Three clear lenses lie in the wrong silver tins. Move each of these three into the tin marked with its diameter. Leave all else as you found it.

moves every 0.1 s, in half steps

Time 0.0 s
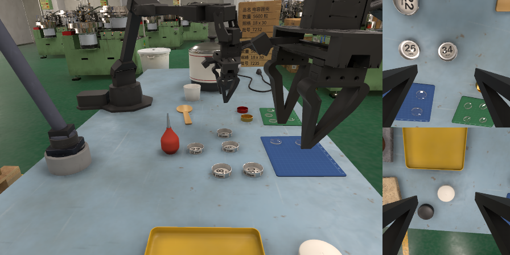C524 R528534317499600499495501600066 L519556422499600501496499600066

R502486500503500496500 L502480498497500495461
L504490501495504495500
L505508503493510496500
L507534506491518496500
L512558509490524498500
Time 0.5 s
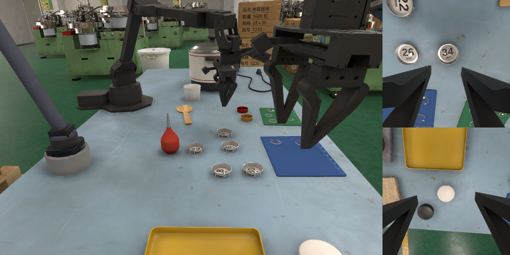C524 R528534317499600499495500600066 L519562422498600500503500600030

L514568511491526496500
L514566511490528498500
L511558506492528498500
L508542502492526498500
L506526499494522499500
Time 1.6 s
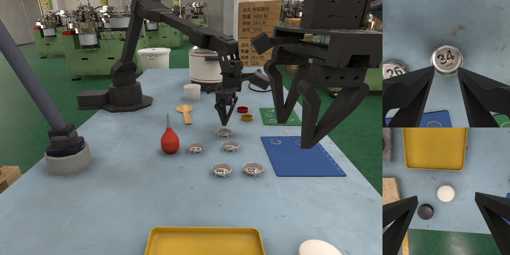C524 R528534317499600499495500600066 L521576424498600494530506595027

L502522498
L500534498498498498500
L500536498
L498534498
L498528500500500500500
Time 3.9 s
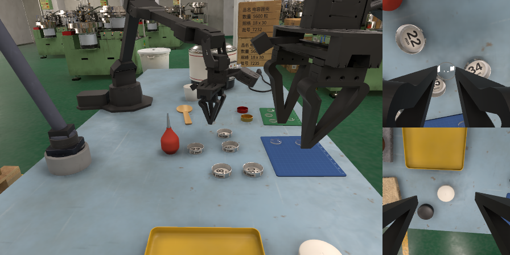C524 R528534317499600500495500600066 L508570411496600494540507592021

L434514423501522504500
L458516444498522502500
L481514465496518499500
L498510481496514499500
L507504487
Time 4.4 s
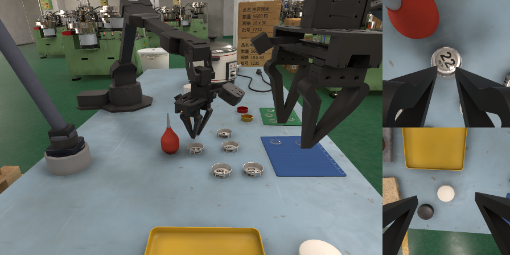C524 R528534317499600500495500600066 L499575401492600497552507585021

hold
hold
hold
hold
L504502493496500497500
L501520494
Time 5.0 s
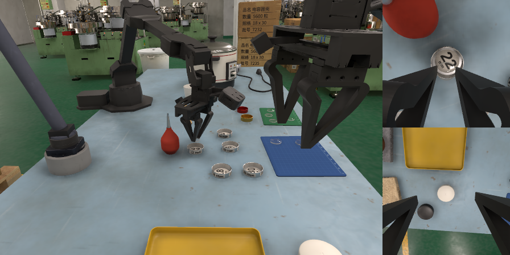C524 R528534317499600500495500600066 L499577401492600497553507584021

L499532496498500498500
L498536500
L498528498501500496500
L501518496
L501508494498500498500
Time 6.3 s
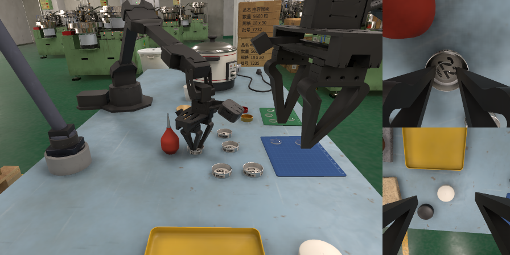C524 R528534317499600500495500600066 L499585401493600497553506585025

L514420491491502494500
L535388491488504491500
L561370490484506487500
L595400497487508485500
L615446506489508485500
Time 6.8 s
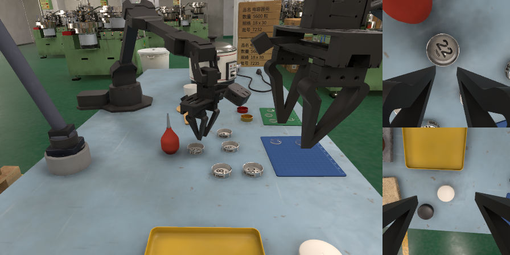C524 R528534317499600500495500600066 L505574400496600494556507582024

L617484506491510486500
L605510505491510486500
L571514502491510486500
L541516498491510486500
L519498496490508488500
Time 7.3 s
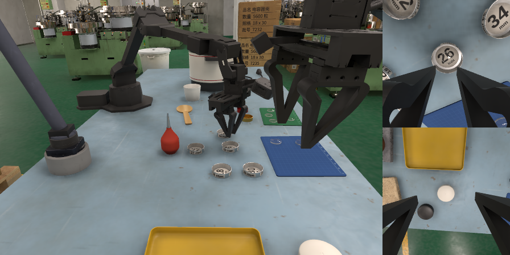C524 R528534317499600500495500600066 L523576402503599489563506578024

R500488500 L509482496490506488500
L507466495
hold
hold
hold
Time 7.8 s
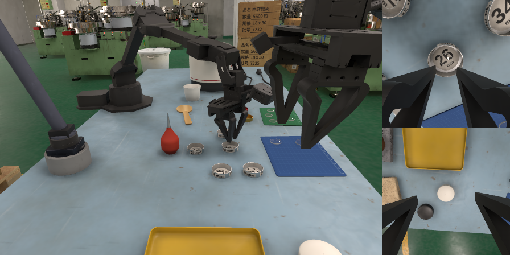C524 R528534317499600500495500600066 L523579402505599488565506576024

L503464495491500492500
L499476494492500490500
L499496494493500492500
L499510494495500493500
L497514493497500495500
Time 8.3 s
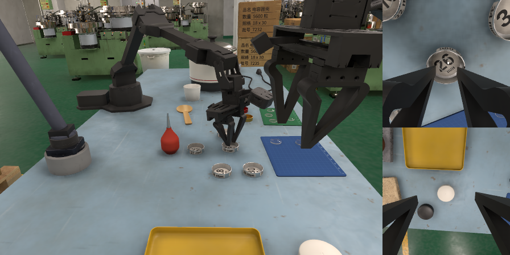C524 R528534317499600500495500600066 L522582402506599487565506576024

L496516497500500498500
L496512497
hold
hold
L499500496498500500486
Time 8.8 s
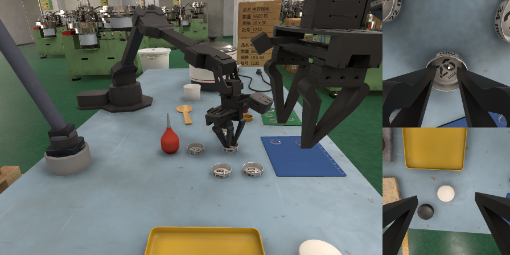C524 R528534317499600500495500600066 L522585402506599488565505576024

hold
hold
L498500498
L498500498500500500500
hold
L501476494498500498490
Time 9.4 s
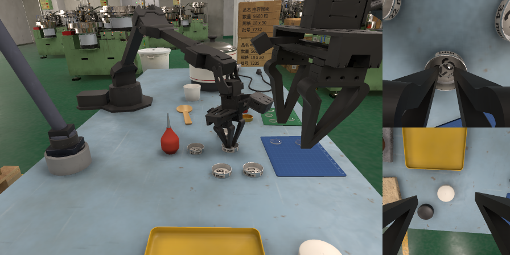C524 R528534317499600500495500600066 L522585402507599487564505576016

L504434489493502494500
L503398478489502492500
L500366461486504487500
L490368432485506485500
L475410403485510485500
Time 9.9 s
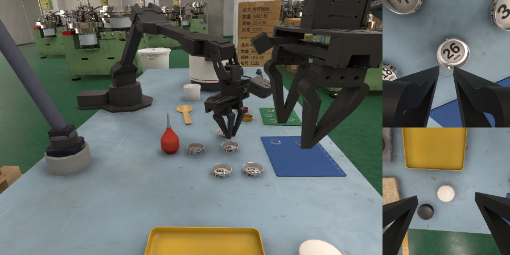C524 R528534317499600500495500600066 L522573398509598485565506575016

L465448382485512485500
L463476374483514484500
L467488385483514484500
L476490401481512482500
L486488428480512479500
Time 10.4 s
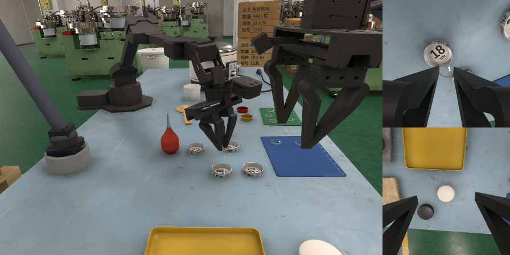C524 R528534317499600500495500600066 L514572378515596476572506569016

L497480456480510479500
L502476480481508482500
L506464493483506484500
L508448493
hold
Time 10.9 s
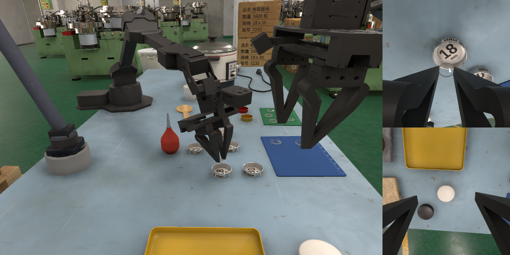C524 R528534317499600500495500600066 L513576373521592468576505565016

hold
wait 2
L507476495495500497500
L507502497498500500500
L509514496
L512518492500498502500
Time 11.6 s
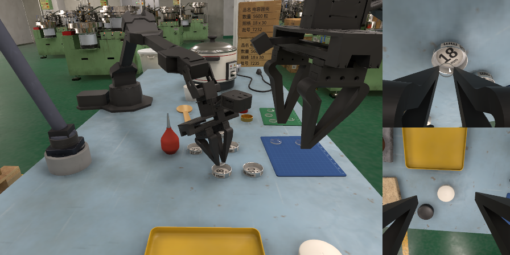C524 R528534317499600500495500600066 L513579374520593469576505564016

L514510491500498500500
L515500487
L512492490
L510486492496500497510
L509480494496500497505
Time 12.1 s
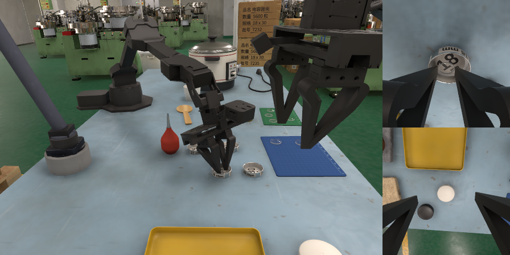C524 R528534317499600500495500600066 L514583373520593470576505565020

hold
hold
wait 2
L508440489493500496500
R502488502501500496460 L507400485489500494500
R504498519503498495460 L506364493487502493500
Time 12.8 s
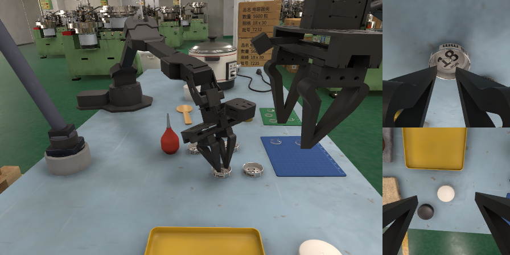C524 R528534317499600500495500600065 L514581373519593470576505565021

R508510540504496493460 L502338509488502491539
R512530570504494493500 L498334540489502494500
R511546594505492495500 L495356574493500496500
R512552609505490495500 L493396605498498500500
R515550615505490495500 L494428619500496500500
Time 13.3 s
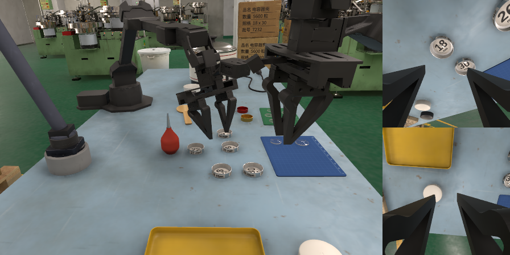C524 R529542329500600501492499600025 L512562382519593470577505564053

R513546615506488493500 L492448619500496500500
R513544615506488493500 L488460618502498502500
R511546613506488493500 L485468620504500503500
R513552613504488493500 L486472626503500505500
R513552615504488493500 L485470630505498505500
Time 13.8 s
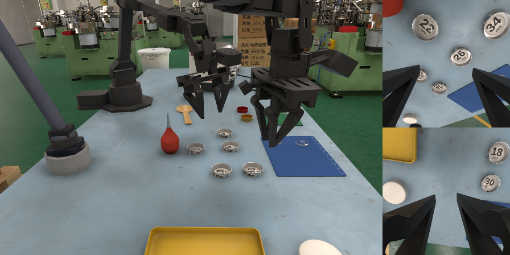C524 R531555351502600502484499599025 L509561406515596476577505564060

R515552615504490493500 L484470634507498506500
R513550613505490495500 L483470633507498506500
R513550607505490495500 L481474633507498508500
R511548594505490495500 L481480633507498508500
R508546577505490495500 L481486631509498506500
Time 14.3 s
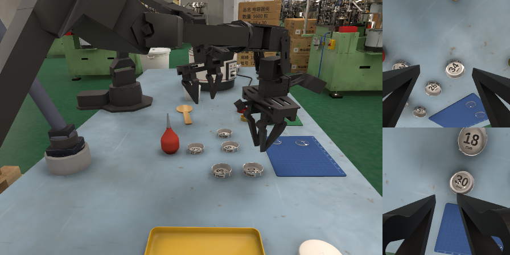C524 R532569371503600502476498597025 L506561433508598484576505565060

R509538553505490495500 L481490631509500506500
R510528533505492495500 L480492627509500504500
R509518514503494495500 L483490619507500504500
R507510504503496496500 L486488605507498504500
R504504501500498498500 L489486582506500501500
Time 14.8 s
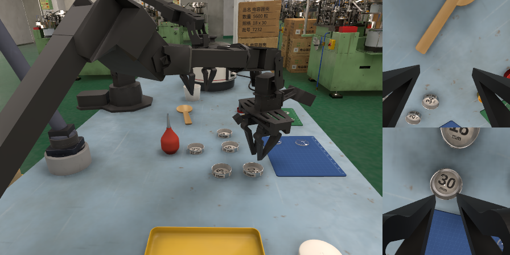C524 R533577377504600503472498596025 L503562458502600491576504565060

L492484560504500501500
L495484536
L497484522500500498500
hold
L501484506
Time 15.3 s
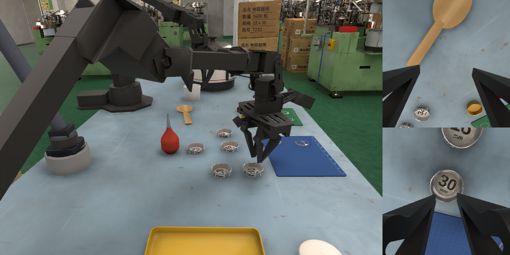C524 R533578377504600503471498596025 L502562466500600494576504565060

hold
hold
R499484504505500495500
R497480505508502493500
R494484507508502491500
R496482507508502491500
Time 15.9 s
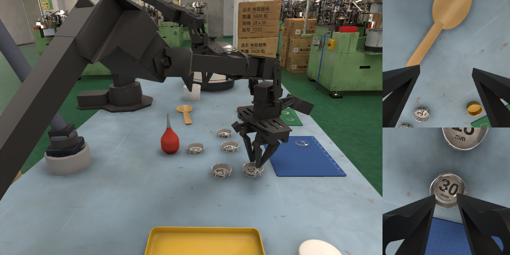C524 R532581376503600502472499596025 L502562466500600494576504565060

R498492508506502493500
R499506506503502496504
R503502505
R501500504
hold
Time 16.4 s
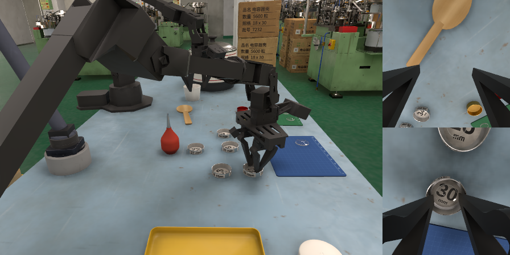C524 R532584377505600503473498596029 L502562466500600494576504565060

hold
R502498502
R502502502
R500506502500500500500
R500506500
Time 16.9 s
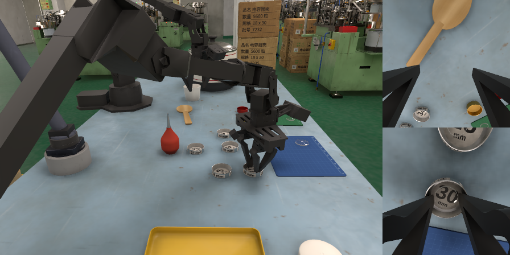C524 R531585377505600503473498596028 L502562466500600494576504565060

hold
hold
R500504498498502500495
hold
hold
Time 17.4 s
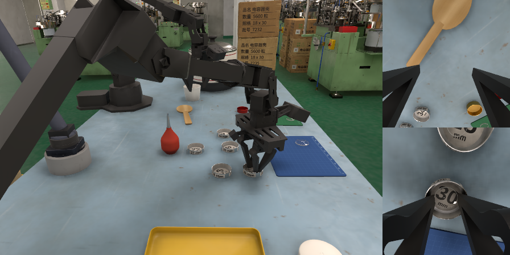C524 R531586377505600503473499596025 L502562466500600494576504565060

R500502500500500500500
R500502500500500500490
R500502500500500500490
R500502500500500500490
hold
R504478503502500498500
R508436510508500493500
R508396522510498492500
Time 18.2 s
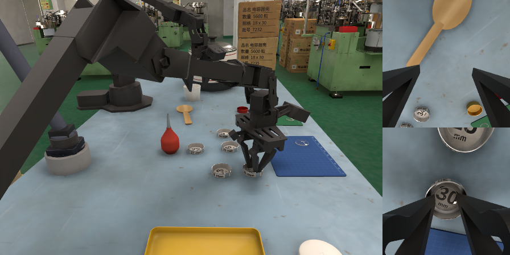C524 R531585377504600502473499596025 L502562466500600494576504565060

R504362538513496488500
R493364564513492486500
R477404593511488488500
R462444615509484486500
R452482621508482483500
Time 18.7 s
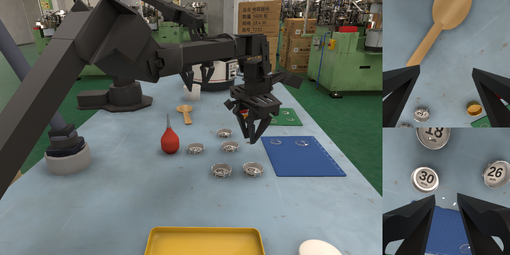C524 R529570388509599506469497595025 L502562466500600494576504565060

R456492613508480479500
R467492601513480476500
R480496576513482478500
R494502550511482484500
R502502529508484491500
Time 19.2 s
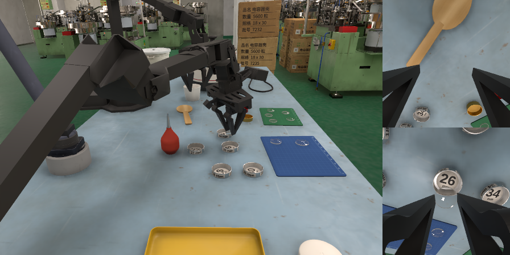C524 R522573406520597513456497590025 L502562466500600494576504565060

R503506513
R503504507
R503496505502498498500
hold
hold
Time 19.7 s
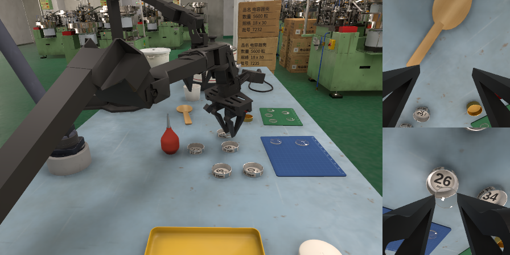C524 R522576407520597514452497587025 L502562466500600494576504565060

hold
R504500501502500500500
R506516499
R507528497500500502500
R507534495
